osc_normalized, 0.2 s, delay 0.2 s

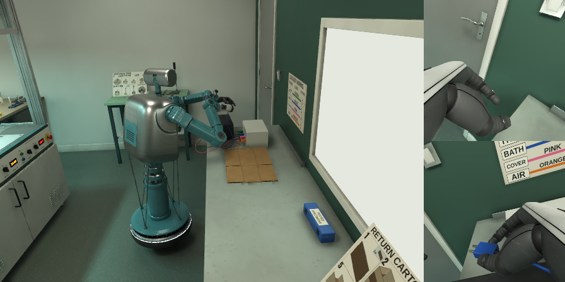R 596 -162 205, 70 48 -53, 57 -82 0, 10, tips 18 30 125, 15 64 126, 7 46 62. L 743 -40 184, 27 -80 -53, -95 -32 0, 13, tips 15 -27 125, 15 -66 125, 6 -44 74. Base. Camera -808 -1768 867, 56 73 -39, 78 -62 -5

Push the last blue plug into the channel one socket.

[0.000, 0.000, 0.000, 0.000, 0.000, 0.000, 1.00, 0.000, 0.000, 0.000, 0.000, 0.000, 0.000, 0.000, 0.000, 0.000, 0.000, 0.000, 0.000, 0.000, 0.000, 0.000, 0.73, 0.000, 0.000, 0.000, 0.000, 0.000, 0.000, 0.000, 0.000, 0.000, -0.011, 0.216, -0.078]
